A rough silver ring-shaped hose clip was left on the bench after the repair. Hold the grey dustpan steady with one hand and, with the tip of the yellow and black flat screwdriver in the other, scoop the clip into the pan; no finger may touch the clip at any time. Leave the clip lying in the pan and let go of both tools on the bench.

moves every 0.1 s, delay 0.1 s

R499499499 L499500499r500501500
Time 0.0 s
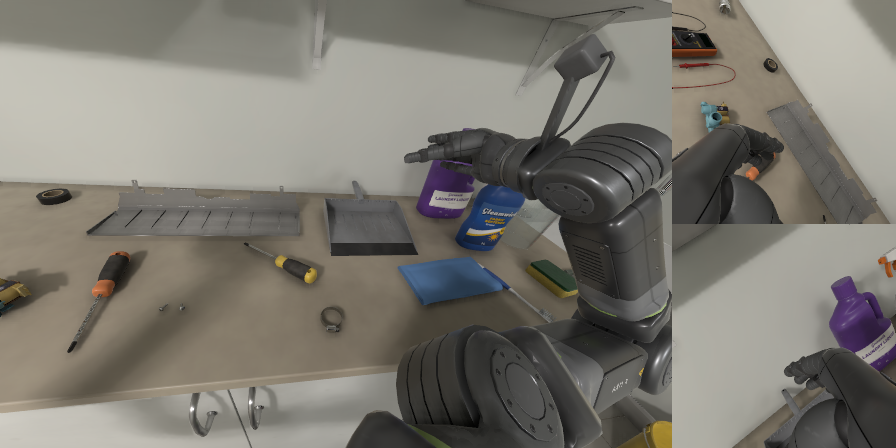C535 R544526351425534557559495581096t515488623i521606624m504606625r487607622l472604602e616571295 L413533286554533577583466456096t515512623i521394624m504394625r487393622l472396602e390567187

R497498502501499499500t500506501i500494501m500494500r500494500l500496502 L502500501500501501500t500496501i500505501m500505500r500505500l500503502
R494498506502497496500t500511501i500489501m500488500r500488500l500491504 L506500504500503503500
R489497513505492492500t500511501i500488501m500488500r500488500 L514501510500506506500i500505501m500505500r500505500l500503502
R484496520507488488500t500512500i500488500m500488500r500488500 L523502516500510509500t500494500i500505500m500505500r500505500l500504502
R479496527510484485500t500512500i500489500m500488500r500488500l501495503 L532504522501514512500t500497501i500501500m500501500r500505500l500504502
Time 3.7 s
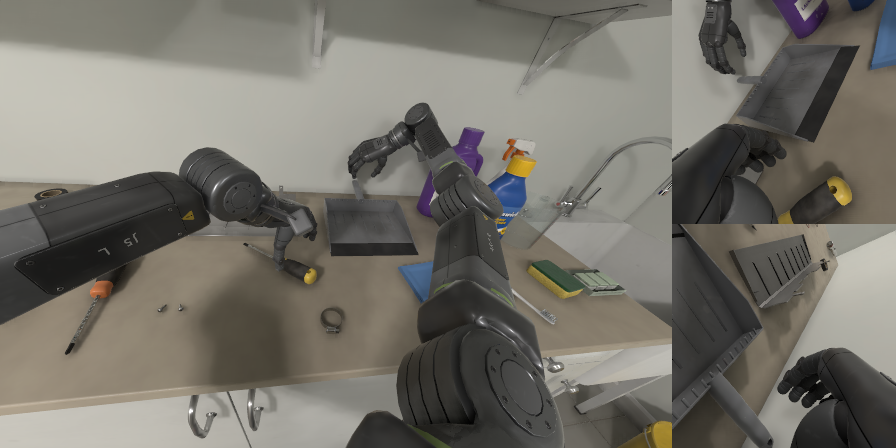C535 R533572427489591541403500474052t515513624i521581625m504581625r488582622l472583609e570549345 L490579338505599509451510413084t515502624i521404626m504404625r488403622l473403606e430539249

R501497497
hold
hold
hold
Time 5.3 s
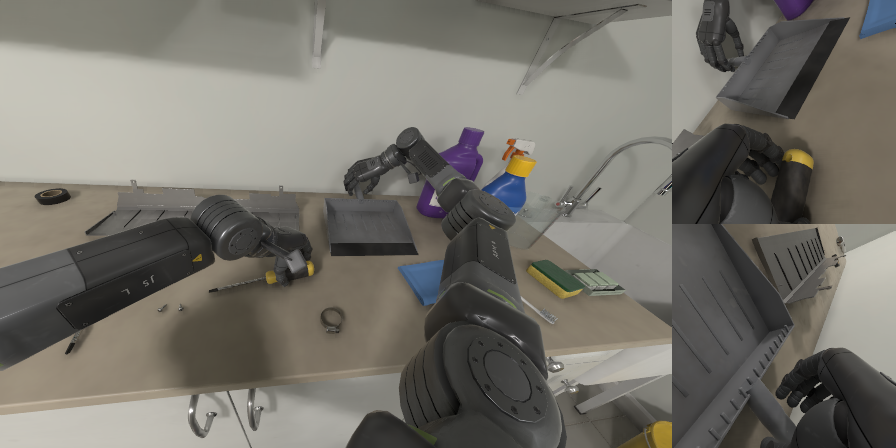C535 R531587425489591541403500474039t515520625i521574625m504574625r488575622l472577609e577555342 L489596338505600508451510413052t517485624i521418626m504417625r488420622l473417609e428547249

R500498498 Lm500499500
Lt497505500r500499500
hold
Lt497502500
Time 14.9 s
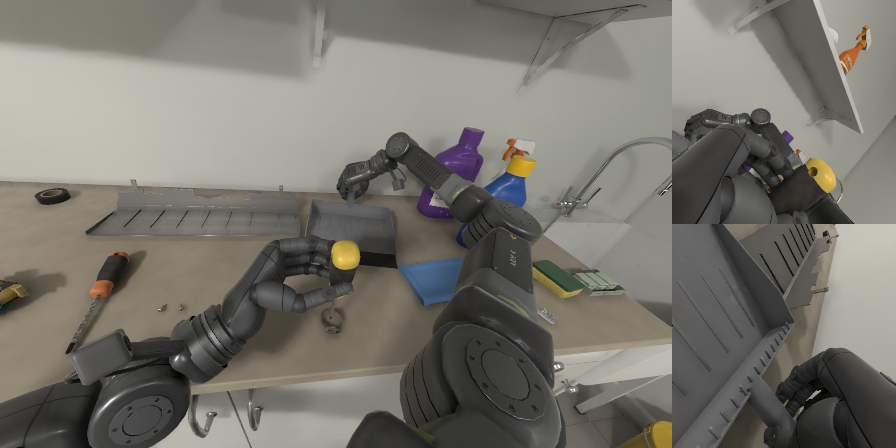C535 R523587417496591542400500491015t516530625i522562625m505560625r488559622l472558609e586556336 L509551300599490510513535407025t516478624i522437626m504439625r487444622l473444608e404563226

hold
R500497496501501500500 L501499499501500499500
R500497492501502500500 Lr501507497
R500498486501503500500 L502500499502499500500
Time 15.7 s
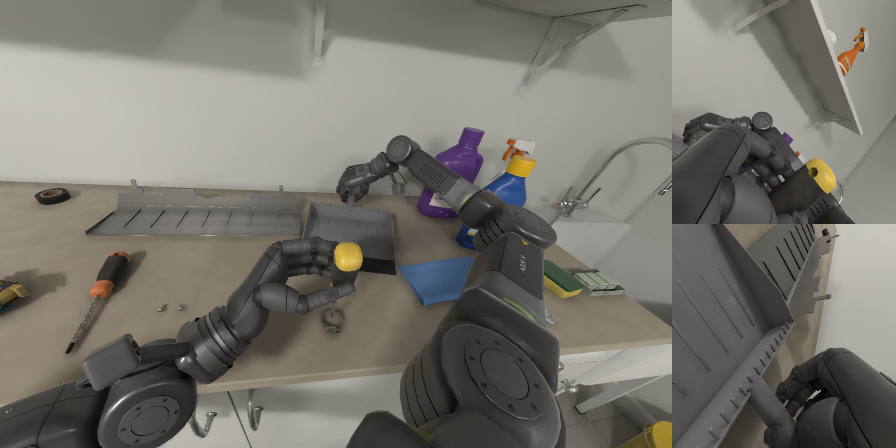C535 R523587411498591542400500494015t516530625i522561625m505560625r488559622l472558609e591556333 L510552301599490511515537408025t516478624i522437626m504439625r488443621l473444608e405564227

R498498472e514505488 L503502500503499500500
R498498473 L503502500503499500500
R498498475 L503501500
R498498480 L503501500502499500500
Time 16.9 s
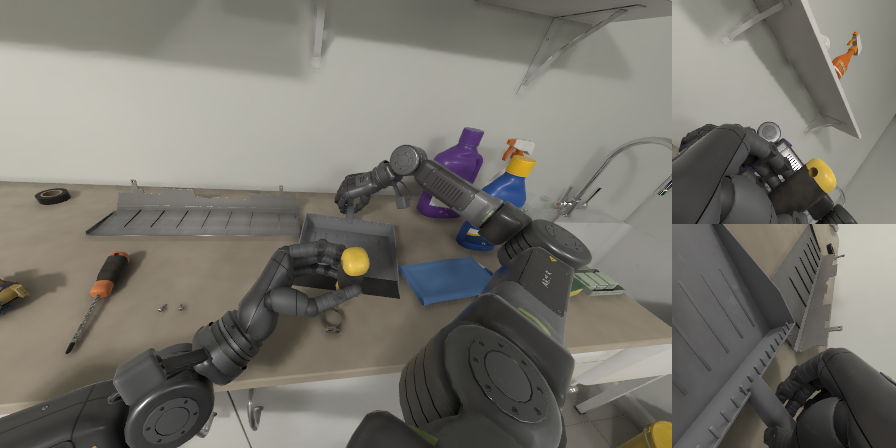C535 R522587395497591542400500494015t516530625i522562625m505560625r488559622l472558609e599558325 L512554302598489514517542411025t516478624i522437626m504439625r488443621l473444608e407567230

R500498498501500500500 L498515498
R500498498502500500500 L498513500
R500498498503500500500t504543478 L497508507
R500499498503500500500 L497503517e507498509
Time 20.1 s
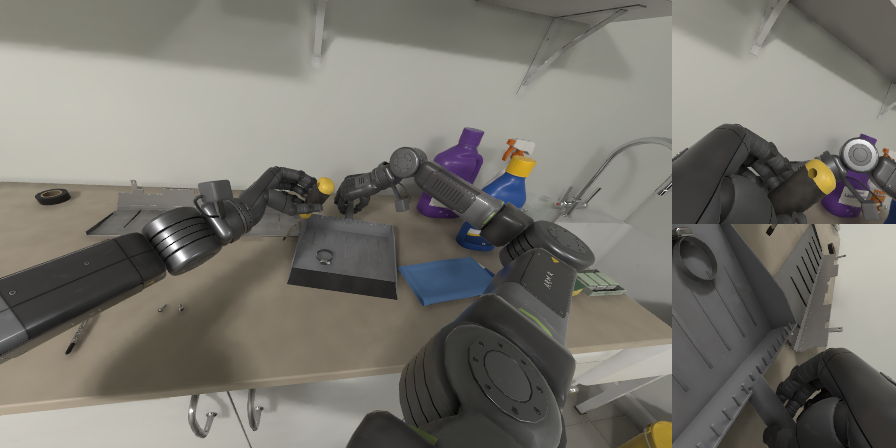C535 R522587395498589545400500494015t516530625i522562625m505560625r488558621l472558609e600558324 L497554347587534535517545413025t515478624i522437626m504439625r488443621l473444608e418550242

R501499499499500501500 L480525483493498532500
L478527478492501532500m500511495
R500499499498500500500 L478531473491504532500e542430488
L478532469491508532500e544442489
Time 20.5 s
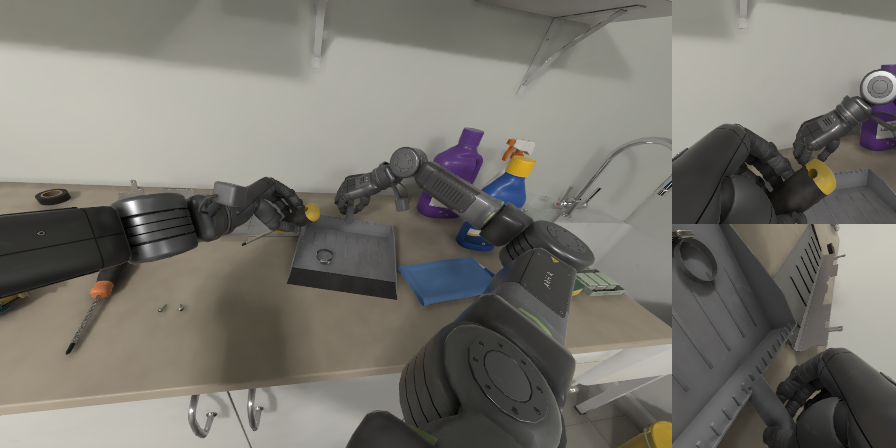C535 R522588395497590544400500494015t516530625i522562625m505560625r488558621l472558609e599558324 L489564342564569533502542409025t515478624i522437626m506439625r488443622l473444608e423521237

R500499498499500500500 L478534465490510531500e540457491
L477533462490512529500e534468493
L479533462490512527500e527478495
L482532467491511521500e516490499
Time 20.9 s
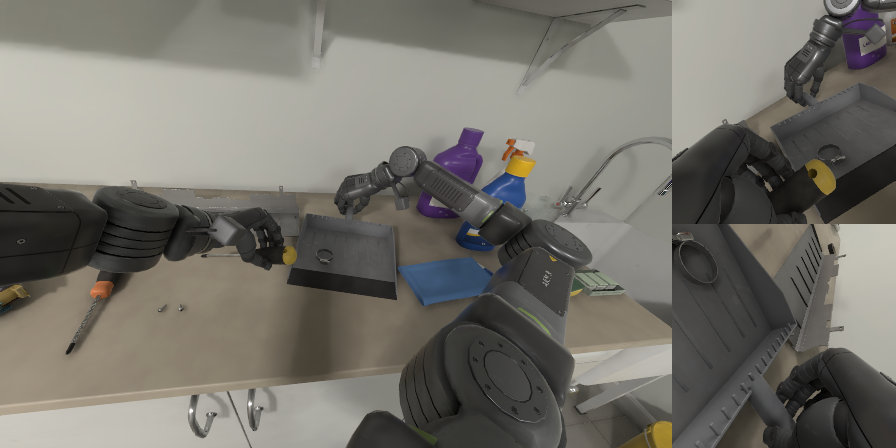C535 R522588395498591542400500494015t516530625i522562625m505560625r488558621l472558609e599558325 L480576331538590519480528406025t515478624i522437626m505439625r488443622l473444608e437504232

L487531475493509515500e507500504
L493528486496506508500e500507507
L498523494t503455481m500512495e498510509
L500516498e498510509
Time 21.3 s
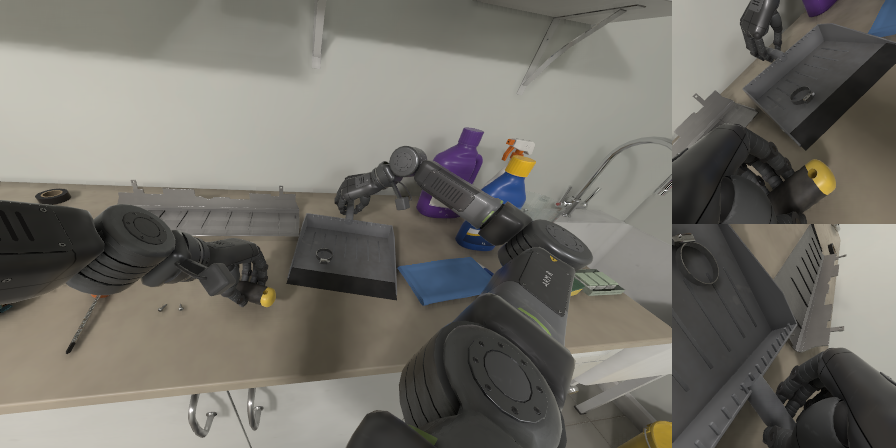C535 R522588395498591542400500494015t517530625i522562625m505560625r488558621l472558609e599558325 L473590319515599505462510408025t515478624i522437626m505439625r488443622l473444608e439502232

L500509499500500501500e499506506
L500504499e501503504
hold
hold
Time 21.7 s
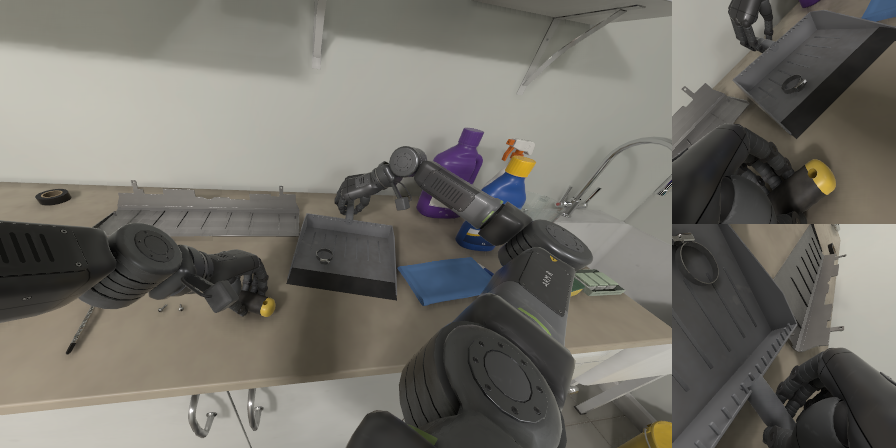C535 R522588395498591542400500494015t517530625i522562625m505560625r488558621l472558609e599558325 L473596319514599504461509408025t515478624i522437626m504439625r488443622l473444608e438505234

hold
R499499499t501534486i498484494m500488494r501494497 Lt502464488i498522491m501509496r500506498
Rt500512497i499494498m500496498r500498499 Lt500487498i499508498m500503499r500502499
Rt500499500i500501500m500501500r500501500l500501500 Lt500501500i500499500m500499500r500499500
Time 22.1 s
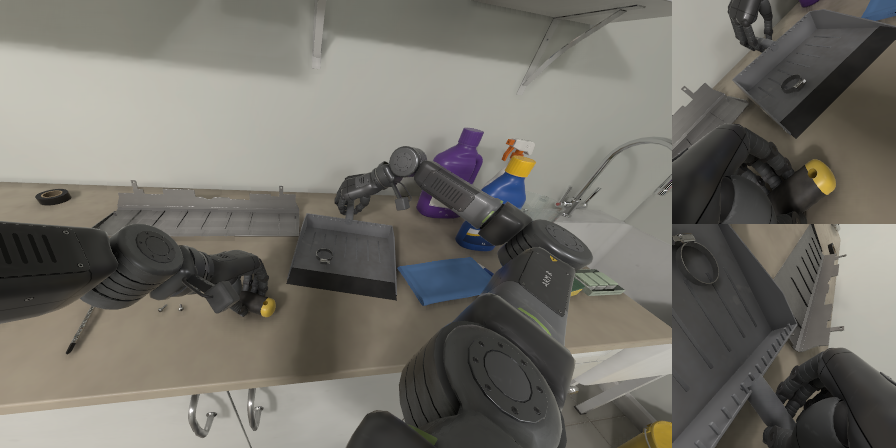C535 R522588395498591542400500494016t517530625i522562625m505560625r488558621l472558609e599558325 L473596319514599505461509408026t515478624i523437626m505439625r488443622l473444608e438505234

Rt500499500r500501500l500502500 Li499498500l500498500
Rt500499500i501502500m500502500r500502500l500503500 Lt500501499i500498500m500498500r500498500l500497500
Rt500499500i500502500m500502500r500503500l500503500 Lt500501500i500498500m500498500r500497500l500496500
Rt500495499i500506500m500506500r500507500l500507500 Lt500503500i500493500m500493500r500493500l500492500
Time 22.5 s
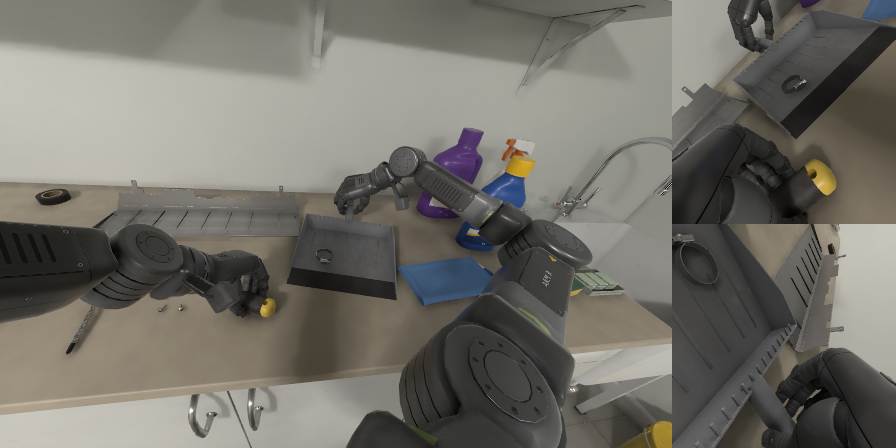C535 R522588395498591542400500494020t516527625i522564626m505562625r488560621l472559609e599558325 L473596319514599505461510408030t515481624i522435626m504437626r488441622l473442608e438505234

Rt499490499i499511500m500511500r500511500l498514500 Lt500505500i499489499m500489500r500485500l499483501
Rt499487499i499515500m500515500r500512500l500516501 Lt500508500i499486499m500485500r500481500l499484501
Rt499489500i499513500m500513500r500515500l500513500 Lt500511500i499485499m500483500r500484500l499480501
Ri499506500l502509500 Lt500507500r500487500l501488500
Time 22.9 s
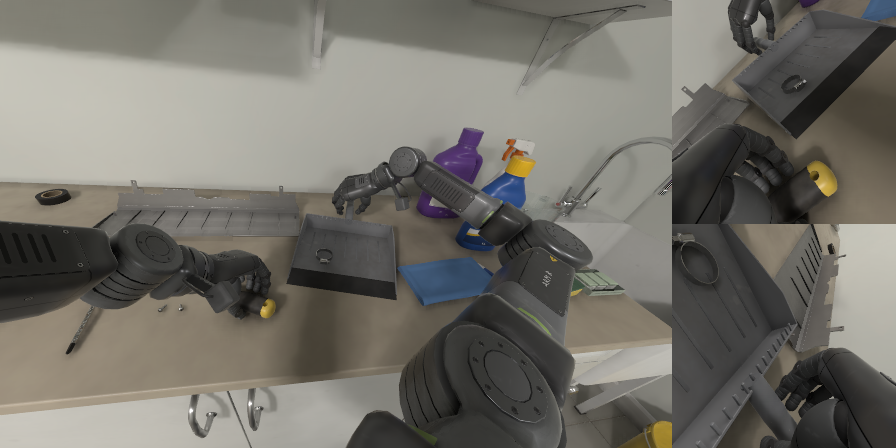C535 R522588395498591542400500494039t516519624i522574626m504572625r488570621l471572609e599558325 L473596319513599505461510408045t515486624i522425626m504426626r488427622l472427609e438505234

Rt500498500l501506499 Lt500503500
Ll501496499
hold
Rl500501500 Ll500497500
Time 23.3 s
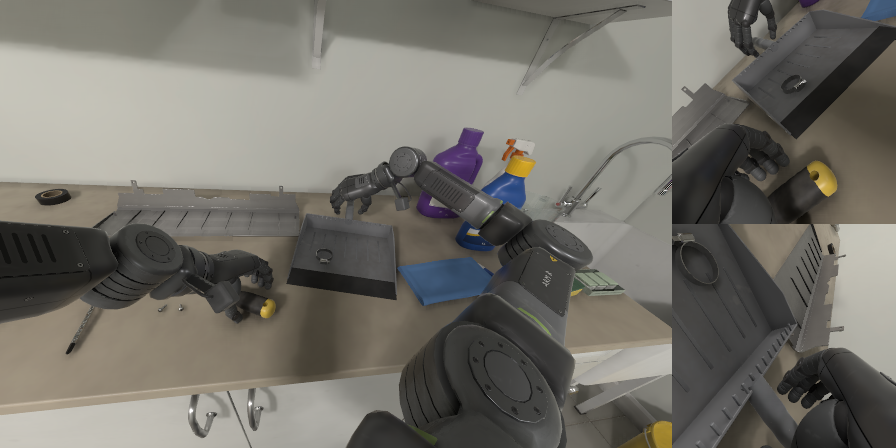C535 R522588395498590542400500494052t515513624i521580626m504580625r488580621l472582609e599558325 L473596319513599505461510408063t515492624i521415625m504414626r488415622l473415609e438505234

hold
hold
hold
hold
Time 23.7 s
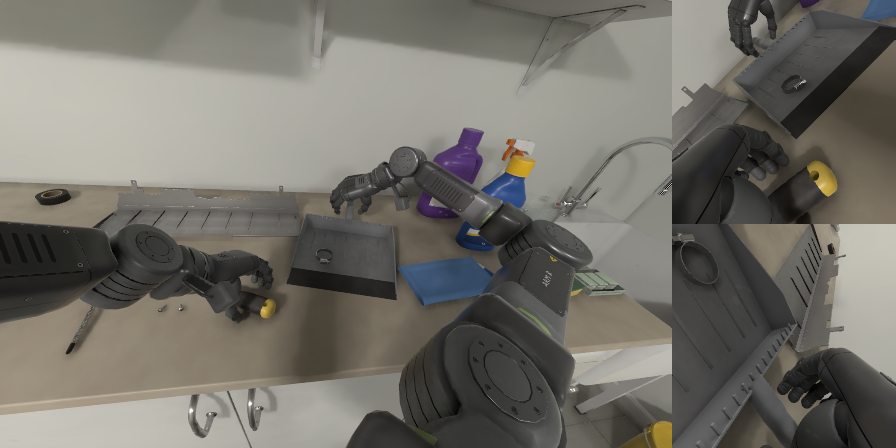C535 R522588395498590542400500494052t515513624i521580626m504580625r488581621l472583609e599558325 L473596319513599505461510408063t515492624i521414625m504414626r488414622l473412609e438505234

L500498499
R500498499 L500496499
R500495499 L500490499502500500500
R500491499 L500483498503500499500
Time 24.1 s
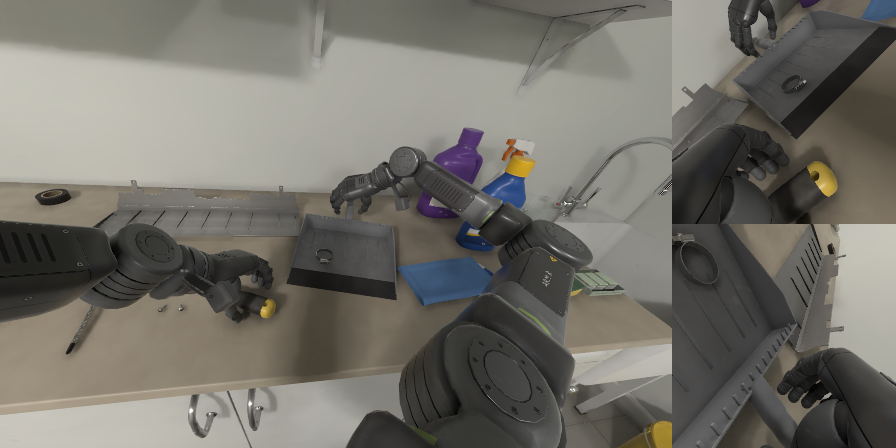C535 R522588395498591542400500494052t515513624i521580626m504580625r488581621l472583609e599558325 L473595319513599505461509408063t515492624i521414625m504414626r488414622l473412609e438504234

R499482498 L499473495505501499500
R499472497 L499465492507501499500
R500461493 L499457485508502499500
R502455488 L500456478507502498500
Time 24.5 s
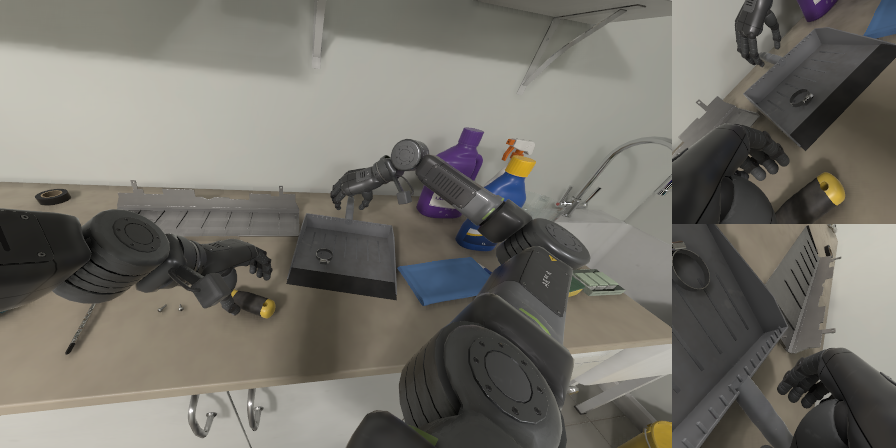C535 R522582395497590542400500494052t515513624i521580626m504580625r488581621l472583609e598558326 L473586318514598510461515409063t515492624i521414625m504414626r488414622l473412609e436500229

R502454483 L499460476506503498500
R502458482 L499468479504502499500
R501470486e495502505 L499480486502502499500e502489483
R501482492 L500490493
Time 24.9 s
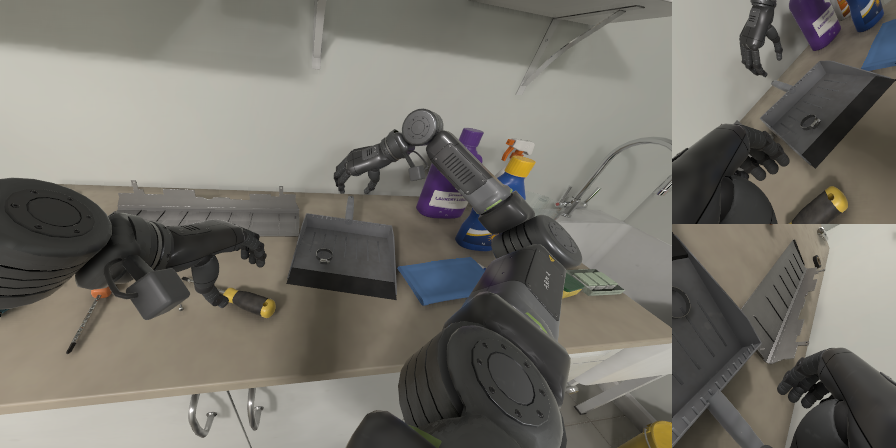C535 R522566390497590543400500494052t515513624i521580626m504580625r488581621l472583609e597557328 L473572311516597518458524412063t515492624i521414625m504414626r488414622l473412609e433494216

R500492496
L500499500500500500500
hold
hold
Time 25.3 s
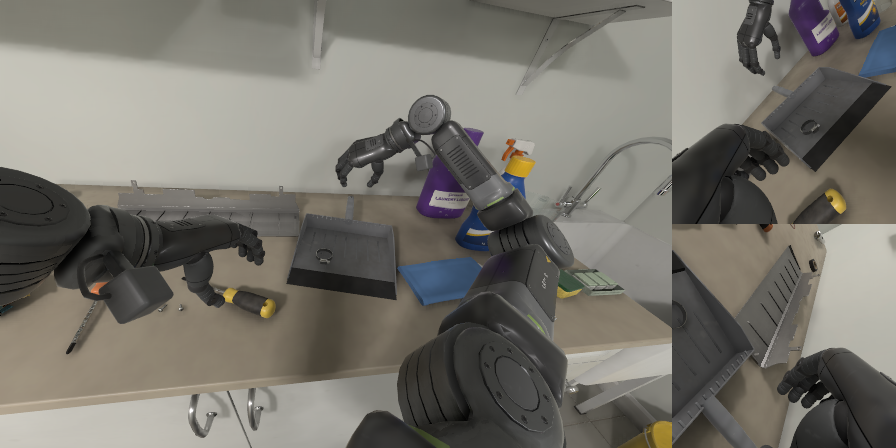C535 R523562388497591542400500494052t515513624i521580626m504580625r488581621l472583609e595558329 L473569309517597518458524413063t515492624i521414625m504414626r488414622l473412609e434492214

hold
hold
hold
R499500500 L499500499
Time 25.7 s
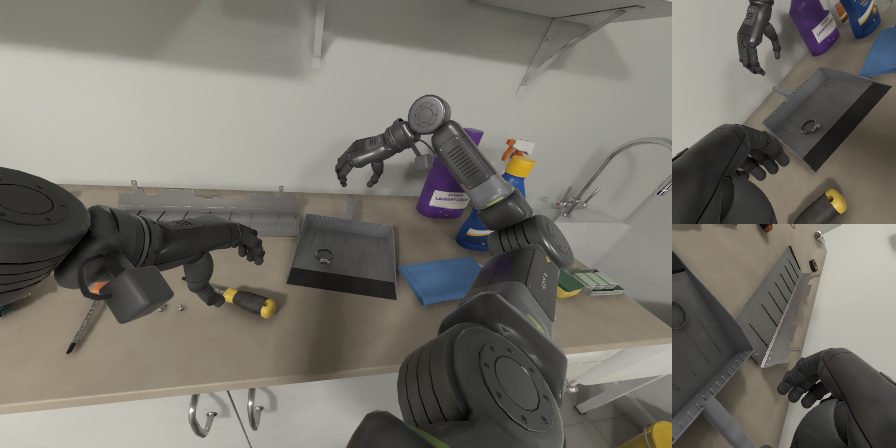C535 R523561388498590543400500494052t515513624i521580626m504580625r488581621l472583609e595558329 L473569309517597519458524413063t515492624i521414625m504414626r488414622l473412609e434492214

hold
hold
hold
hold
